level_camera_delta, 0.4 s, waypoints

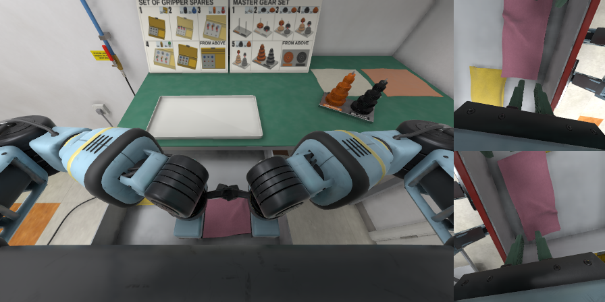R 73 424 90, 0 100 1, 2 -1 100, 24. L -69 421 86, 1 100 -1, -2 -1 -100, 21. Base. Head 0 54. Camera 1237, 0 81 58, 100 0 0

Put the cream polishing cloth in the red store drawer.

R501444554500500500504 L496445556500500500505 B500500500
